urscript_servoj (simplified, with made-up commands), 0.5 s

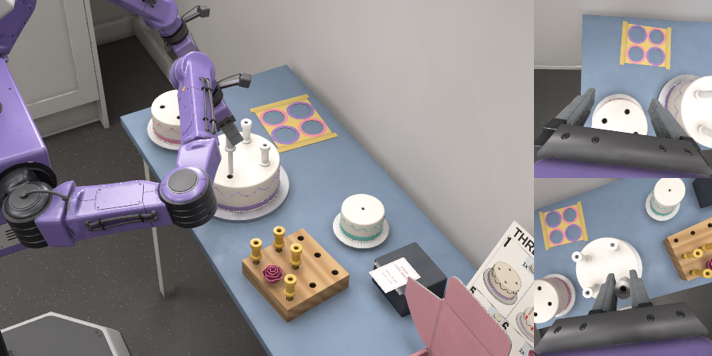R joints 101 32 90 103 43 107 41, 548 -81 229, 41 -5 -91, -9 -100 1, 25. L joints 148 -4 -4 101 33 -25 155, 609 238 183, 46 -7 -88, -15 -99 0, 94. Torso joints 665. Base. Camera -41 -1410 1474, 33 65 -69, 89 -45 1
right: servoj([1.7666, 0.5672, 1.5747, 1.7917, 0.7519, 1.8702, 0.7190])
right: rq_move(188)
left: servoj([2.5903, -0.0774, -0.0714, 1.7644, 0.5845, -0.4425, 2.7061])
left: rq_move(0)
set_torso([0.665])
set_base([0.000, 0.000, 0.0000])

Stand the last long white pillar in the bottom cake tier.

right: servoj([1.7454, 0.5586, 1.5683, 1.7986, 0.7387, 1.8534, 0.7448])
right: rq_move(215)
left: servoj([2.5897, -0.0765, -0.0712, 1.7638, 0.5845, -0.4428, 2.7057])
